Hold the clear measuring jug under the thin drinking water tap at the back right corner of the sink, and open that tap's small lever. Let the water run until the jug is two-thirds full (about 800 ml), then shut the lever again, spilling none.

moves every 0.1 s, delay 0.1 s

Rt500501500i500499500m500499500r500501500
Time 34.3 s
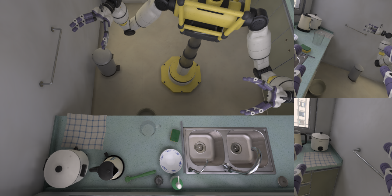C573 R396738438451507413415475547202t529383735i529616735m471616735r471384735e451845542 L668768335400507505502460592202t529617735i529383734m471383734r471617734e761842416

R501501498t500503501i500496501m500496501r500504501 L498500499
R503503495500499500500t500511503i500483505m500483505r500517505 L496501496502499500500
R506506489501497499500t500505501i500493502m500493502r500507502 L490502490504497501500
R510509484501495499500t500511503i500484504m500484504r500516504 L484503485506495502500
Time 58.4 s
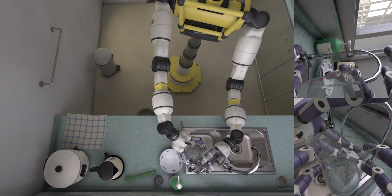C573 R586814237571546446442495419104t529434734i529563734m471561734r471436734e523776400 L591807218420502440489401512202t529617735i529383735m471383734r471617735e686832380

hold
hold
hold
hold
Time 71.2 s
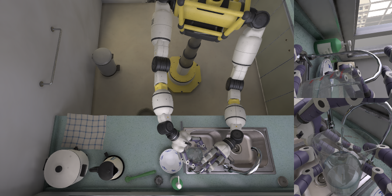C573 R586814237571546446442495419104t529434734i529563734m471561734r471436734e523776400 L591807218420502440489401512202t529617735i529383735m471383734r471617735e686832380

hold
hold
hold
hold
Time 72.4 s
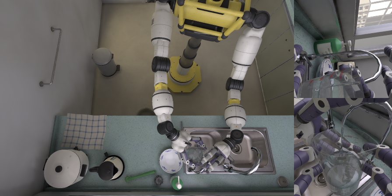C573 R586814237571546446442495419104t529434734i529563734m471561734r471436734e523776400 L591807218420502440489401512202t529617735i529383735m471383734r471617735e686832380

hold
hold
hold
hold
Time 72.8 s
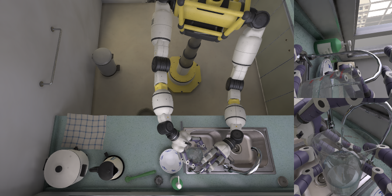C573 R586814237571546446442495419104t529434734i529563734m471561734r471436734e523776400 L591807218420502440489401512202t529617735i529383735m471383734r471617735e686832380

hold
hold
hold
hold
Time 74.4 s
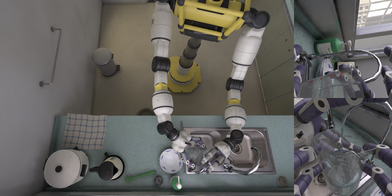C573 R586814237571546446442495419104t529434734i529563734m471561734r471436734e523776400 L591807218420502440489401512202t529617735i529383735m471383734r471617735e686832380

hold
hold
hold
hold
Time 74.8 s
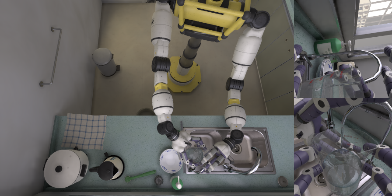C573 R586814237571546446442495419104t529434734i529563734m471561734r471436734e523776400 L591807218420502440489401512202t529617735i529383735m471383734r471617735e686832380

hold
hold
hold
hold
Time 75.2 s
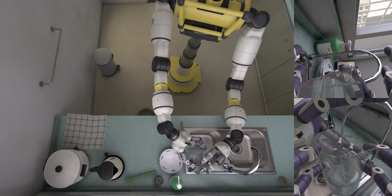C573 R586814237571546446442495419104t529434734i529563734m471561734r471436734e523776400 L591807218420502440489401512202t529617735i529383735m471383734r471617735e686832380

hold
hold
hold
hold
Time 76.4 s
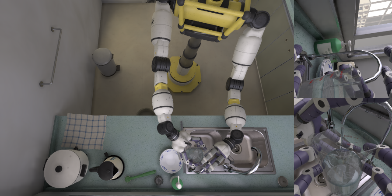C573 R586814237571546446442495419104t529434734i529563734m471561734r471436734e523776400 L591807218420502440489401512202t529617735i529383735m471383734r471617735e686832380

hold
hold
hold
hold
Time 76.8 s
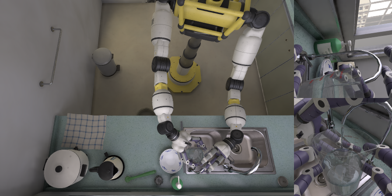C573 R586814237571546446442495419104t529434734i529563734m471561734r471436734e523776400 L591807218420502440489401512202t529617735i529383735m471383734r471617735e686832380

hold
hold
hold
hold
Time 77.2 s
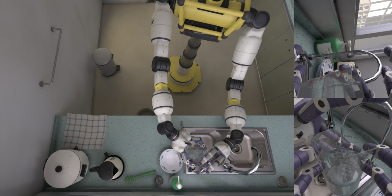C573 R586814237571546446442495419104t529434734i529563734m471561734r471436734e523776400 L591807218420502440489401512202t529617735i529383735m471383734r471617735e686832380

hold
hold
hold
hold
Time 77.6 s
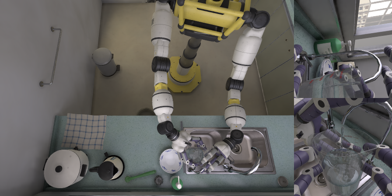C573 R586814237571546446442495419104t529434734i529563734m471561734r471436734e523776400 L591807218420502440489401512202t529617735i529383735m471383734r471617735e686832380

hold
hold
hold
hold
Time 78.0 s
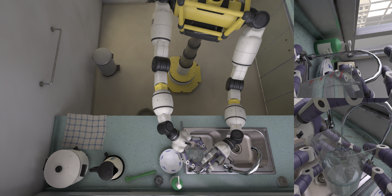C573 R586814237571546446442495419104t529434734i529563734m471561734r471436734e523776400 L591807218420502440489401512202t529617735i529383735m471383734r471617735e686832380

hold
hold
hold
hold
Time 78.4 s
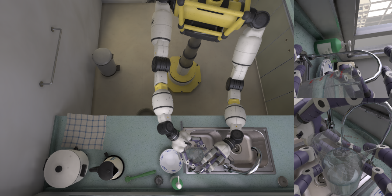C573 R586814237571546446442495419104t529434734i529563734m471561734r471436734e523776400 L591807218420502440489401512202t529617735i529383735m471383734r471617735e686832380

hold
hold
hold
hold
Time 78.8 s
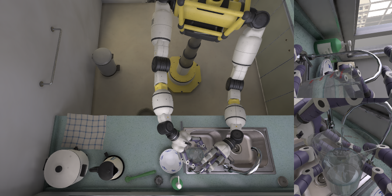C573 R586814237571546446442495419104t529434734i529563734m471561734r471436734e523776400 L591807218420502440489401512202t529617735i529383735m471383734r471617735e686832380

hold
hold
hold
hold
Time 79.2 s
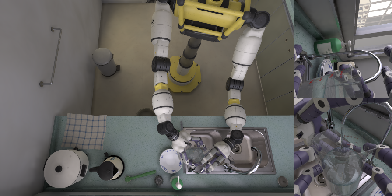C573 R586814237571546446442495419104t529434734i529563734m471561734r471436734e523776400 L591807218420502440489401512202t529617735i529383735m471383734r471617735e686832380

hold
hold
hold
hold
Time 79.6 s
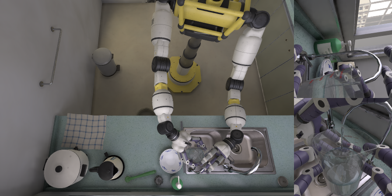C573 R586814237571546446442495419104t529434734i529563734m471561734r471436734e523776400 L591807218420502440489401512202t529617735i529383735m471383734r471617735e686832380

hold
hold
hold
hold
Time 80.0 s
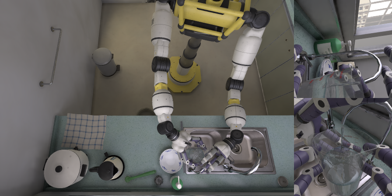C573 R586814237571546446442495419104t529434734i529563734m471561734r471436734e523776400 L591807218420502440489401512202t529617735i529383735m471383734r471617735e686832380

hold
hold
hold
hold
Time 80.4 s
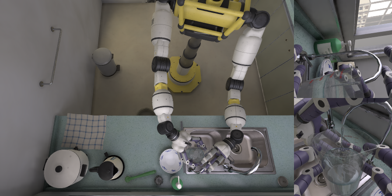C573 R586814237571546446442495419104t529434734i529563734m471561734r471436734e523776400 L591807218420502440489401512202t529617735i529383735m471383734r471617735e686832380

hold
hold
hold
hold
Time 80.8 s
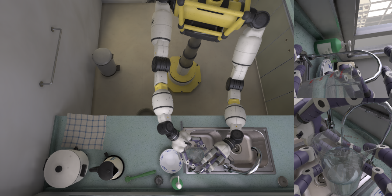C573 R586814237571546446442495419104t529434734i529563734m471561734r471436734e523776400 L591807218420502440489401512202t529617735i529383735m471383734r471617735e686832380

hold
hold
hold
hold
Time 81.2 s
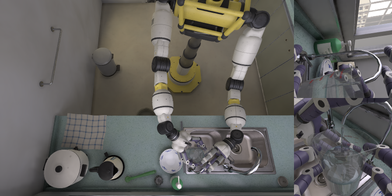C573 R586814237571546446442495419104t529434734i529563734m471561734r471436734e523776400 L591807218420502440489401512202t529617735i529383735m471383734r471617735e686832380

hold
hold
hold
hold
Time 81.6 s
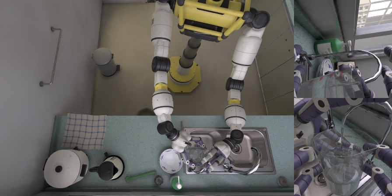C573 R586814237571546446442495419104t529434734i529563734m471561734r471436734e523776400 L591807218420502440489401512202t529617735i529383735m471383734r471617735e686832380

hold
hold
hold
hold
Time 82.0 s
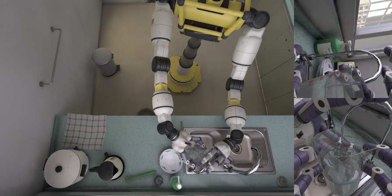C573 R586814237571546446442495419104t529434734i529563734m471561734r471436734e523776400 L591807218420502440489401512202t529617735i529383735m471383734r471617735e686832380

hold
hold
hold
hold
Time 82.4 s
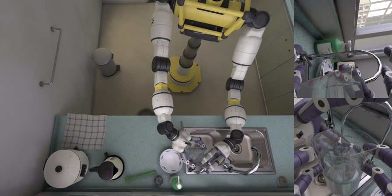C573 R586815237571546446442495419104t529434734i529563734m471561734r471436734e523776400 L591807218420502440489401512202t529617735i529383735m471383734r471617735e686832380

hold
hold
hold
hold
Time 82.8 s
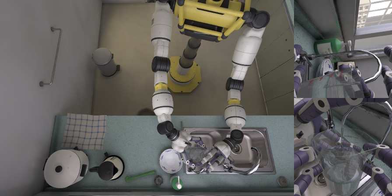C573 R586815237571546446442495419104t529434734i529563734m471561734r471436734e523776400 L591807218420502440489401512202t529617735i529383735m471383734r471617735e686832380

hold
hold
hold
hold
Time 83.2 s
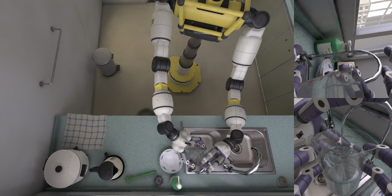C573 R586815237571546446442495419104t529434734i529563734m471561734r471436734e523776400 L591807218420502440489401512202t529617735i529383735m471383734r471617735e686832380

hold
hold
hold
hold
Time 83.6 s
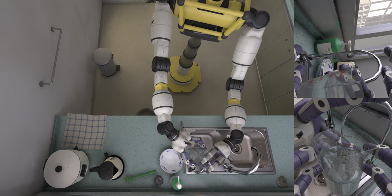C573 R586815237571546446442495419104t529434734i529563734m471561734r471436734e523776400 L591807218420502440489401512202t529617735i529383735m471383734r471617735e686832380

hold
hold
hold
hold
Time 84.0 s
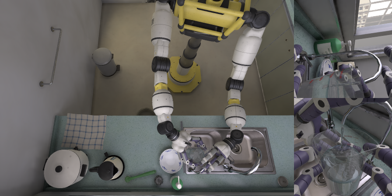C573 R586815237571546446442495419104t529434734i529563734m471561734r471436734e523776400 L591807218420502440489401512202t529617735i529383735m471383734r471617735e686832380

hold
hold
hold
hold
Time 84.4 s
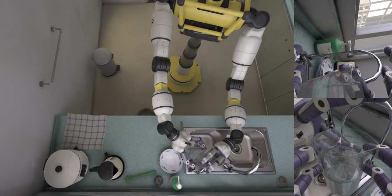C573 R586815237571546446442495419104t529434734i529563734m471561734r471436734e523776400 L591807218420502440489401512202t529617735i529383735m471383734r471617735e686832380

hold
hold
hold
hold
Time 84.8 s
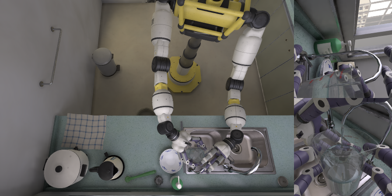C573 R586815237571546446442495419104t529434734i529563734m471561734r471436734e523776400 L591807218420502440489401512202t529617735i529383735m471383734r471617735e686832380

hold
hold
hold
hold
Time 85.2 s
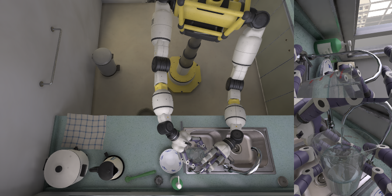C573 R586815237571546446442495419104t529434734i529563734m471561734r471436734e523776400 L591807218420502440489401512202t529617735i529383735m471383734r471617735e686832380

hold
hold
hold
hold
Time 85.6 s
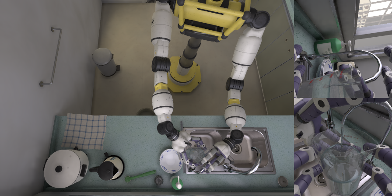C573 R586815237571546446442495419104t529434734i529563734m471561734r471436734e523776400 L591807218420502440489401512202t529617735i529383735m471383734r471617735e686832380

hold
hold
hold
hold
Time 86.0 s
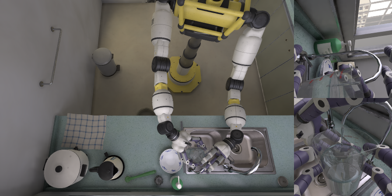C573 R586815237571546446442495419104t529434734i529563734m471561734r471436734e523776400 L591807218420502440489401512202t529617735i529383735m471383734r471617735e686832380

hold
hold
hold
hold
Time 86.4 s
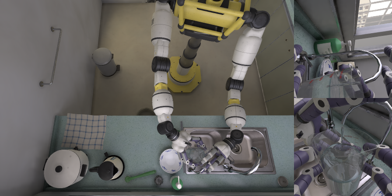C573 R586815237571546446442495419104t529434734i529563734m471561734r471436734e523776400 L591807218420502440489401512202t529617735i529383735m471383734r471617735e686832380

hold
hold
Rt500522497m500462491
hold
